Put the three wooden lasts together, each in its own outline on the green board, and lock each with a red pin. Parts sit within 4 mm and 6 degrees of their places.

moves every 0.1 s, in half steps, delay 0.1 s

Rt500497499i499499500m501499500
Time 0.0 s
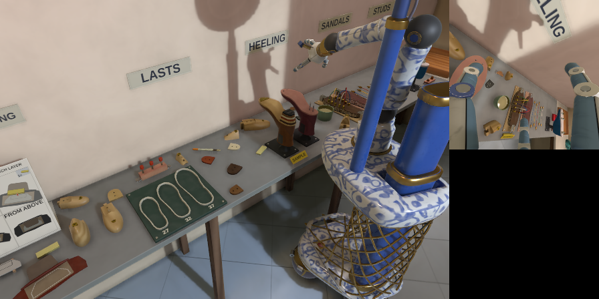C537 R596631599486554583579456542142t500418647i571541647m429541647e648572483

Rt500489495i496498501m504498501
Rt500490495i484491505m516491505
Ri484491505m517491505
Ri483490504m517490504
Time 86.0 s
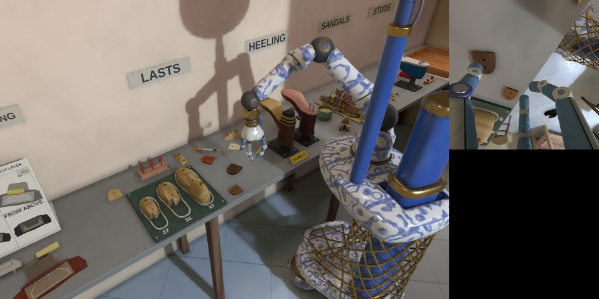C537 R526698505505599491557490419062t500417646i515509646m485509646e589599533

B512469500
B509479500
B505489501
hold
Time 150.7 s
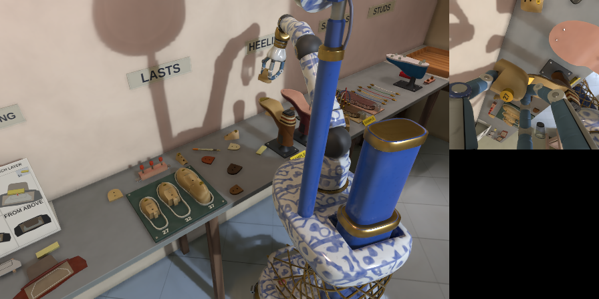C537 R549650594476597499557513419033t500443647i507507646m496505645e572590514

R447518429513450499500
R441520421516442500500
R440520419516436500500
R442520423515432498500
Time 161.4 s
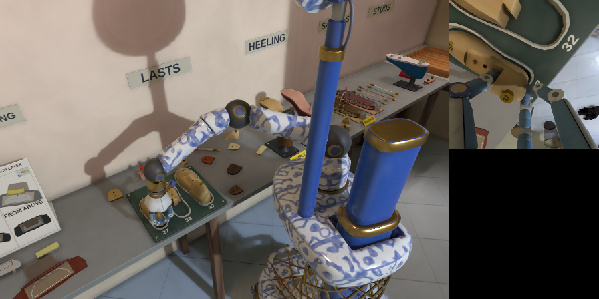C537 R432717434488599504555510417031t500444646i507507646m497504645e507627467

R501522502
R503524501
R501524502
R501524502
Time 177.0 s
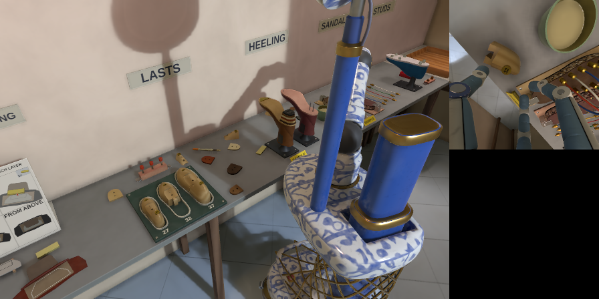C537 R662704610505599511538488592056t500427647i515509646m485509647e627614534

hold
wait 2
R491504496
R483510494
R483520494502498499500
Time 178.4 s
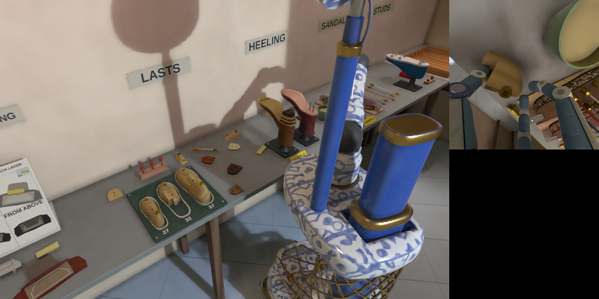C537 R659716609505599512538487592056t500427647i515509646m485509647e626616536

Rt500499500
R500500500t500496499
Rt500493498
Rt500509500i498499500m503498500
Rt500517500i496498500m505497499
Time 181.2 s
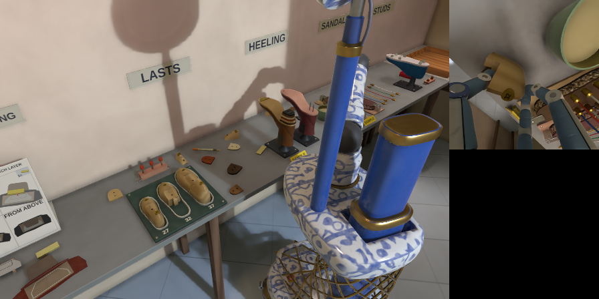C537 R659717609505599512538487592032t500440646i505505646m497505646e626616536

R500476500
R500468500
R500470500
R500480500
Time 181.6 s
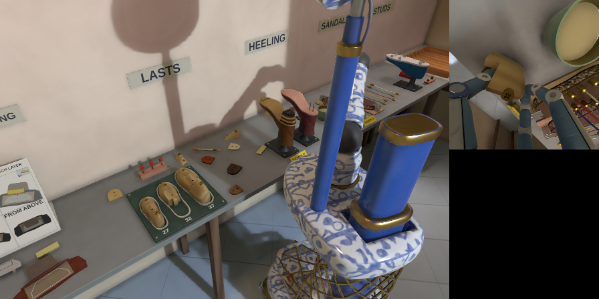C537 R659712609505599512538487592032t500440646i505504646m497504646e626614535

hold
hold
Rm523478477
R500494500
R500478500
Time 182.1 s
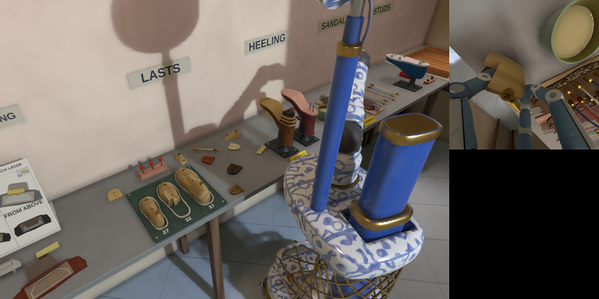C537 R659710609505599512538487592032t500440646i505504646m497504646e626613534

R499456498
R496436498i476481477m522478478
R491422496
R478406494498492501500
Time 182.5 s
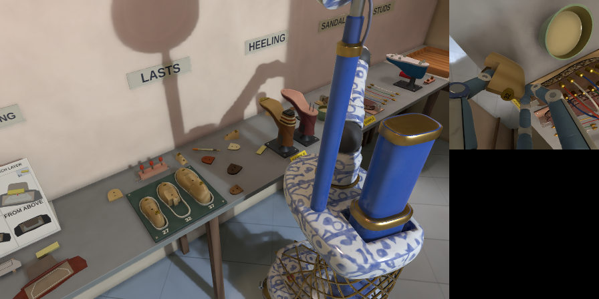C537 R658702609505599512538487592032t500440646i505504646m497504646e625609532

R465396488497484499500
R451394482496478498500
R436398477496472498500
R424406472496466498500
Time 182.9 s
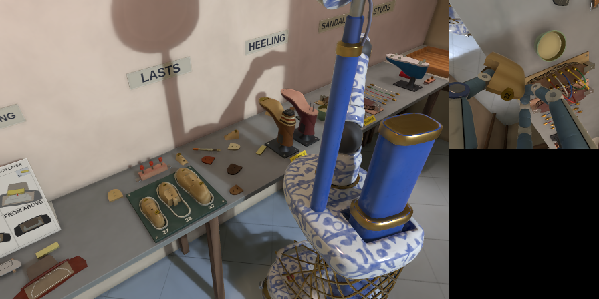C537 R651680606505599512528488595032t500440646i505504646m497504646e620598526

R417412469495464496500t500534495m521478478
R410422464494460497500
R404432458494458497500
R402444450494456497500
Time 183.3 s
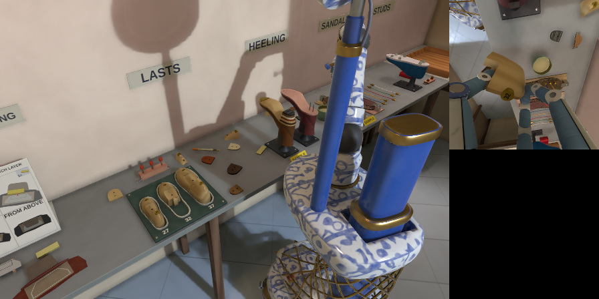C537 R633661600505599510501490599032t500440646i505504646m497504646e611586515

R397456446494454497500i477481478m520477479
R394472441494450497500
R394484437494448497500
R394494432494448497500
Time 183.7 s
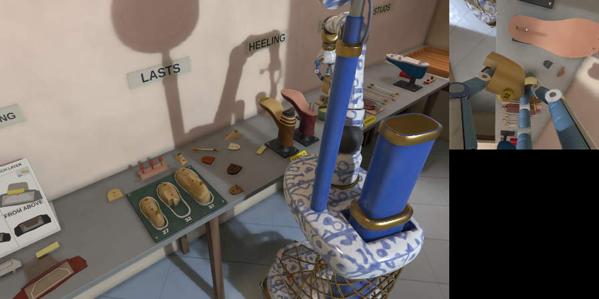C537 R612652588505599509467493594032t500439646i505503646m496503646e604577503

R395498431494446497500
R395500431492444498500
R395500431492444498500
R395500434492442498500
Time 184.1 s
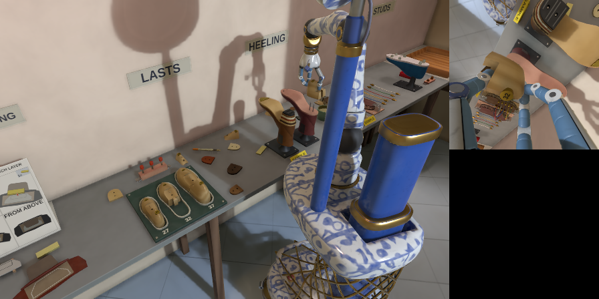C537 R589651573505600507432498573032t500439646i505503645m496503646e598572491

R395500434492440498500
R395502431492440498500
R397500430494440497500
R398500432493440500500
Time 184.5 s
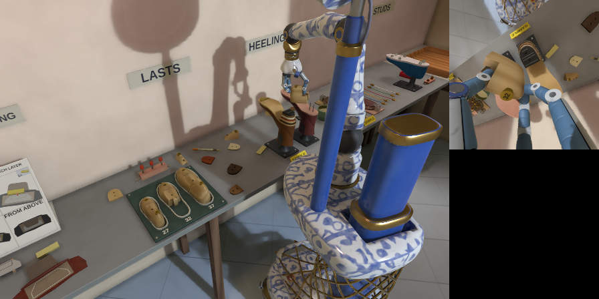C537 R566652559505600504407503537032t500439646i505503646m496503646e595570484

R398502432493440500500i478482479m520478480
R399504429493440500500
R403506424493440500500
R407508420493440500500
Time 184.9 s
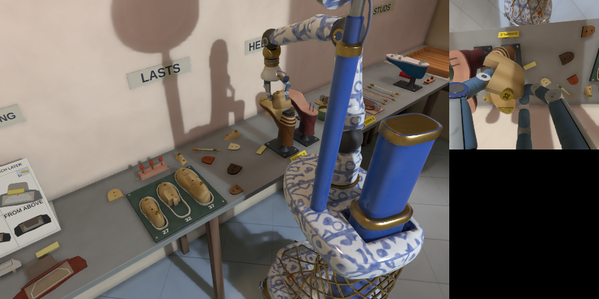C537 R543652543505600502401505491032t500439646i505503645m495503646e591570482

R411512418493438500500
R411514415494440501500
R415518413492440502500
R418518411492440502500
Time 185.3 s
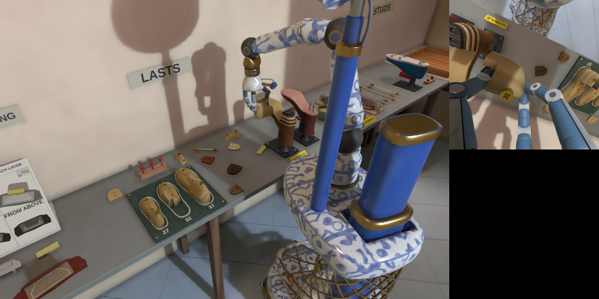C537 R523655525505600500415505448032t500439646i505503645m496503646e586571483

R418518411494442501500
R418518411494444501500e455520531
R419520408494444501500e449524532
R420520410493446504500t500534496i479482480m519478480
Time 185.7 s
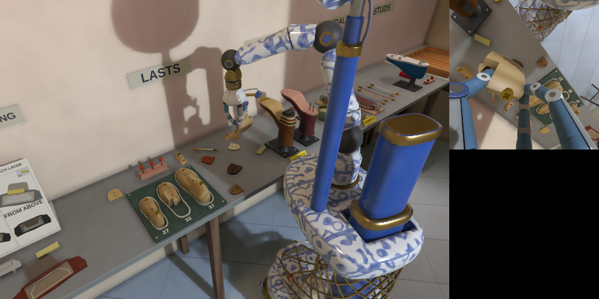C537 R503660503506600497451500413032t500439646i505503645m496503646e574576490

R418520411493446504500
R418520411495448503500
R418520411495450503500
R418518411496452505500
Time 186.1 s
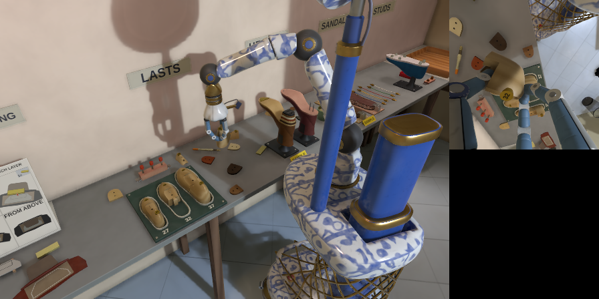C537 R487664486506600495485496401032t500439646i506502645m495502646e562582493

R418520411496454505500
R418526411496456505500
R419532413496458505500
R423544420496462505500
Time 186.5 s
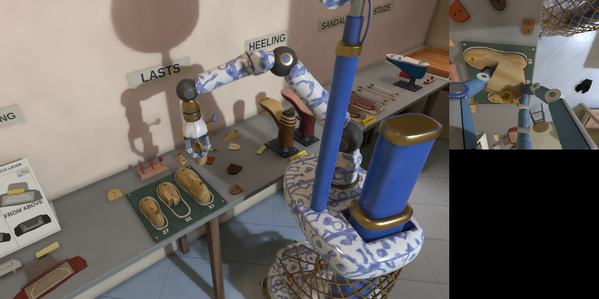C537 R469669466506600494521493403032t500439646i506502645m495502646e543594490

R428558428496464505500
R436570442496470505500
R449572456498474504500
R460568470498480504500
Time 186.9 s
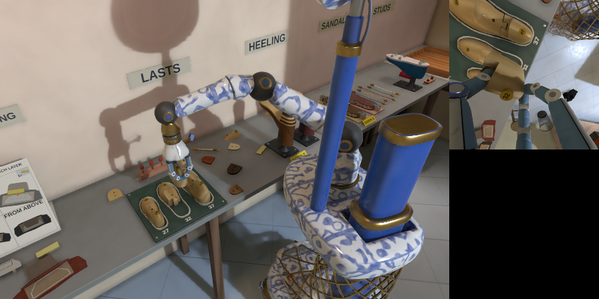C537 R453681450506599492547490412032t500439646i506502645m495502646e527612480

R470560480499484505500
R479548487500488504500
R484534493501492502500
R491518496i479482481m519478480
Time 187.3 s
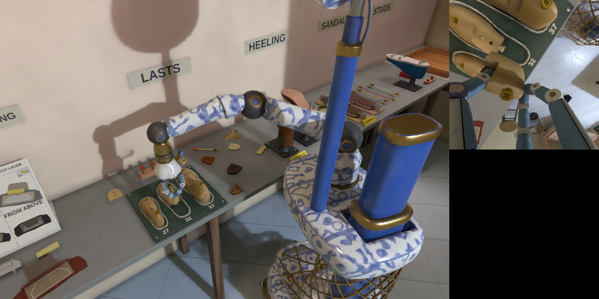C537 R447694444506599491559490420032t500439646i506502645m495502646e520624474

hold
R501498502
hold
hold
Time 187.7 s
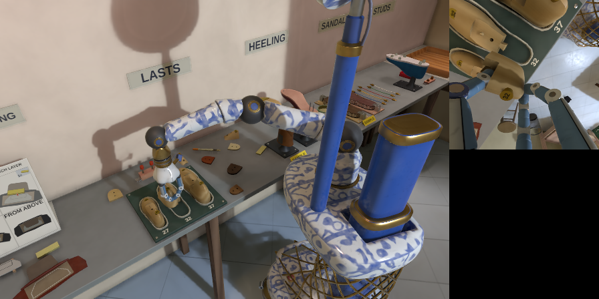C537 R445697444506599492560490421033t500438646i506502646m495502646e519626473

R504500502
R507502505
R508502507
R508502507
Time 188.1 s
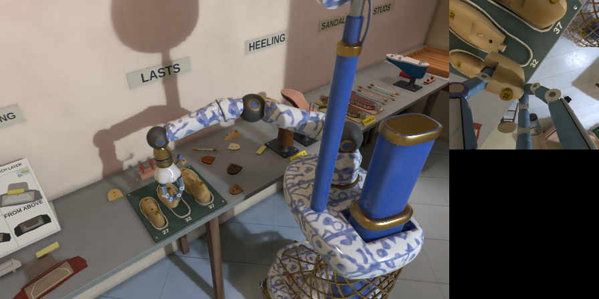C537 R446697445505599492560490421033t500438646i506502646m495502646e520625474

R509504504
R509504504499500503500
R507502505
R507502505
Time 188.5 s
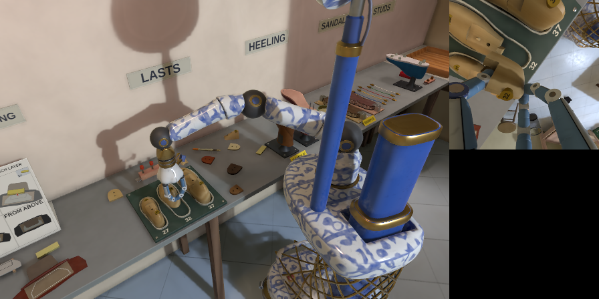C537 R448699446504600491560490421033t500438646i506502646m495502646e521623477

R509504504
R510504506i480482481
R508504507
R507504505
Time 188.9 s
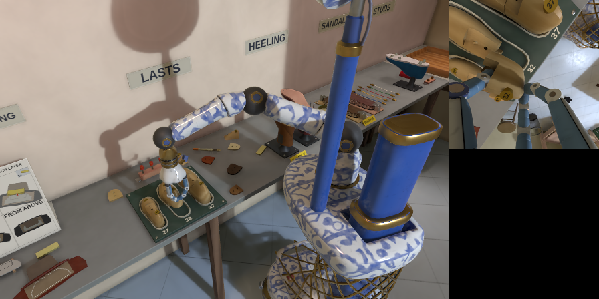C537 R450700447504600491560490421033t500438646i506502646m495502646e522621479

R506504503500498500500
R507504505
R507506505
R507506505
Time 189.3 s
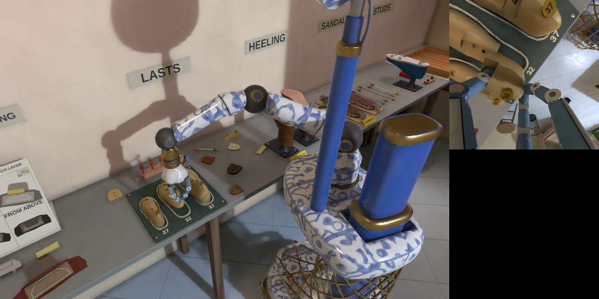C537 R451701448504599491561490421033t500438646i506502646m495502646e523621481

R506506503
R506506503499500503500
R504506502
R504508502500500500500i480483482m518478480
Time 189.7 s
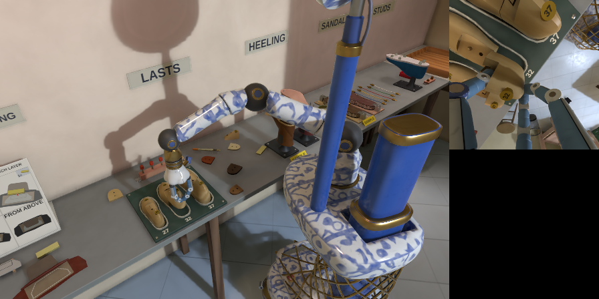C537 R453703448503600491561490421033t500438646i506502646m495502646e523620482

R503508501
R500508500
R500508500
R500510500
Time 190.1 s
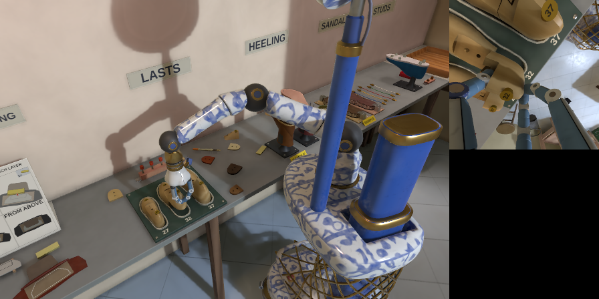C537 R453705448504599491561490421033t500438646i506502646m495502646e523620483

R501510502499500498500
R501514502495500496500
R500516504493500495500
R499512505493500495500
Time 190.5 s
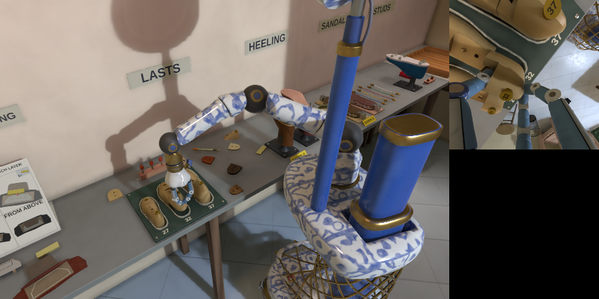C537 R453707448505599490561489421033t500438646i506502646m495502646e523621483

R499514503494500494500i481482483
R498518504494500494500
R499520503
R501520502
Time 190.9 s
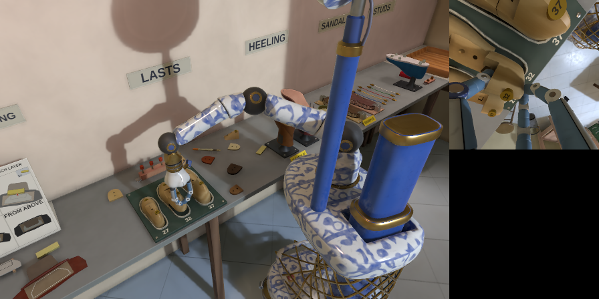C537 R452708449506599488560487421033t500439646i506502646m494502646e522624483

R501522502
R501524502
R499524503
R499522503
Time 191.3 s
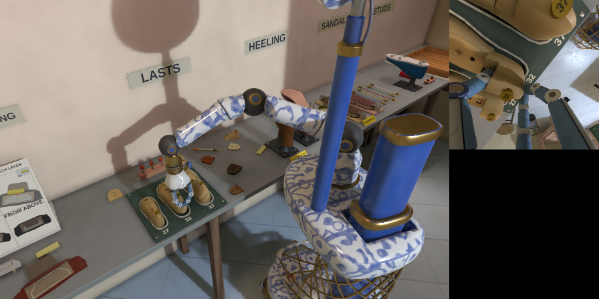C537 R452710449506599488560487421033t500439646i506502646m494502646e522625483

R501522502
R502524503
R502524503
R501522502
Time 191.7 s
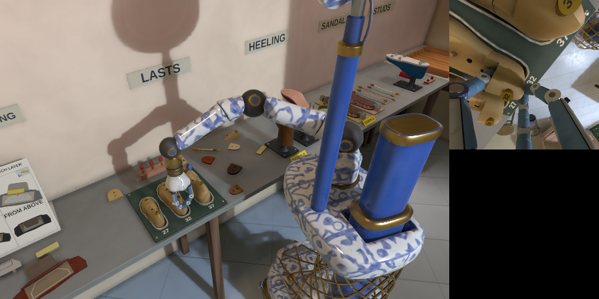C537 R452713449506599488560487421033t500439646i505503646m494502647e521626483

R499522503
R499524503t500535496i473485475m531484473
hold
R501524502
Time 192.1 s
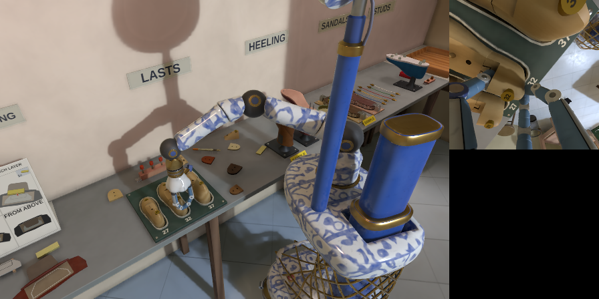C537 R452714449505599489560489421032t500440645i504505645m496505646e521626483

hold
hold
Rt500487499i506503500m497501499
Rt500483497i506504500m494504500
Rt500479495i506504500
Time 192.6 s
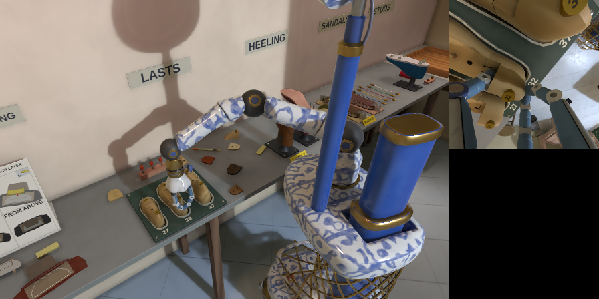C537 R452714449505599489560489421033t500440645i505505645m496506646e521626483

Rt500480495i507504499m493504499
Rt500483496i505503500m494503500
Rt500485497i502501501m497502501
Rt500489499m499500502
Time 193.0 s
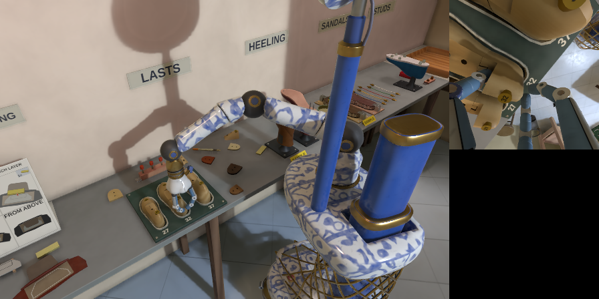C537 R453715448505599489560488421047t500435642i512510644m489510645e521627483

Rt500493501
Rt500498502
Rt500501503
Rt500502503
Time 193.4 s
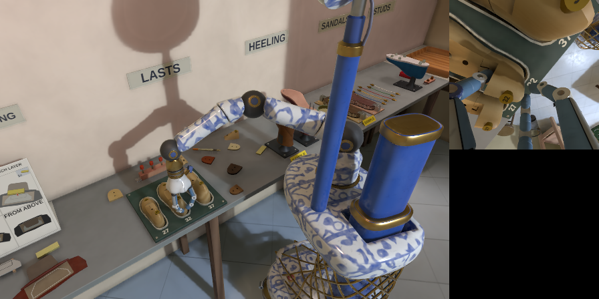C537 R452715449505599488560488421046t500438643i512510645m488510647e521627483

Rt500501503
R502514499t500498502
R503494498t500494501
R503470498t500489500
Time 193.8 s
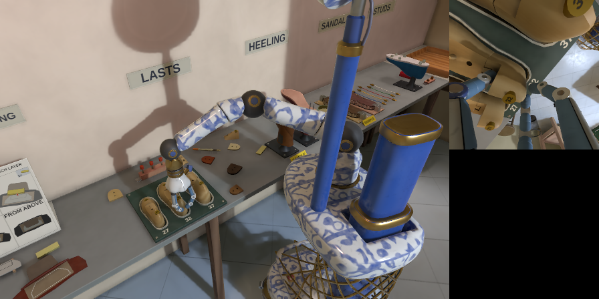C537 R452714449505599489560488421044t500441645i512510645m488510647e521627483

R502450499t500485498
R502440499496500498500t500487498
R500450500t500494501i501499501m498499500
R500466500t500501502i502499501
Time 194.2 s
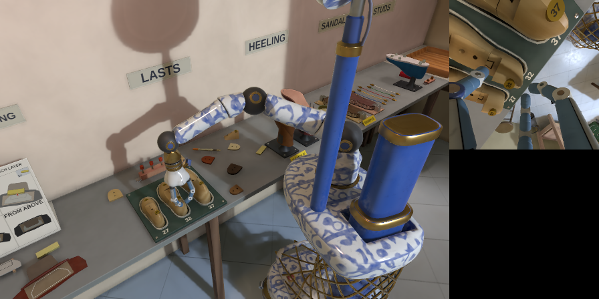C537 R452705449507599487560485422054t500426644i512510645m488510647e522623483

R500482500t500504502i502499501
Rt500504501m498499499
hold
hold
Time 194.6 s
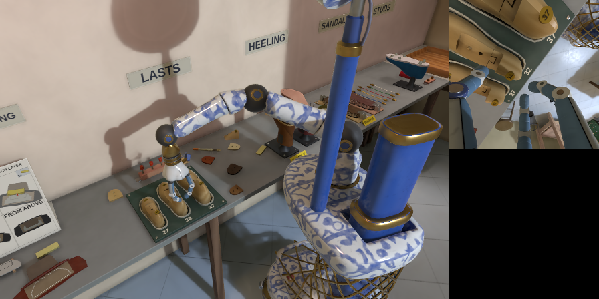C537 R452700449507599486560484422054t500429646i514509646m485508646e523621483

Ri501500500
hold
B499502500
B498506500
B497510500
B495514500
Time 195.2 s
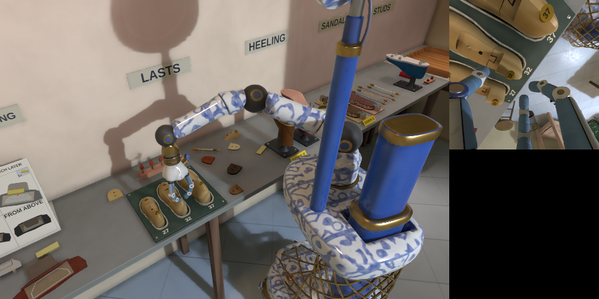C537 R452700448507599486560484422054t500429646i515509646m485508646e522621482

B493518500
B492522500
B491525500
B490528500
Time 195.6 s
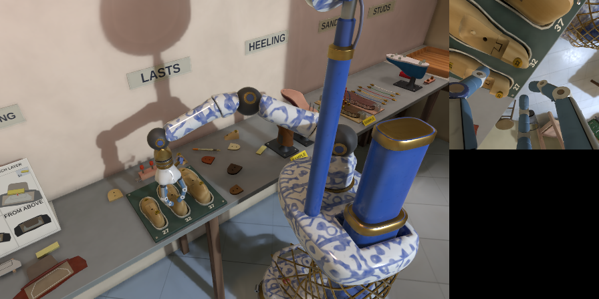C537 R445700443507599486560484422054t500429646i515509646m485508646e516621478

B490530500
B489532500
B488534500
B487536499
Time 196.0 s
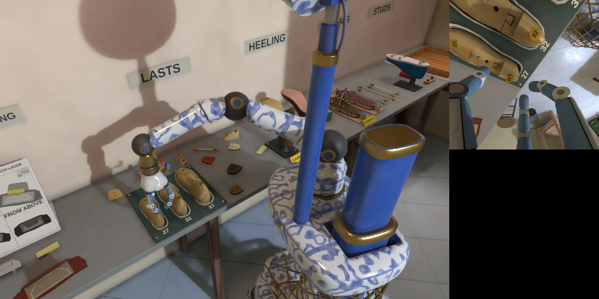C537 R434700435508599486560484422054t500429646i515509646m485508646e504621470

B487537499
B487537500
B487536500
B487536500
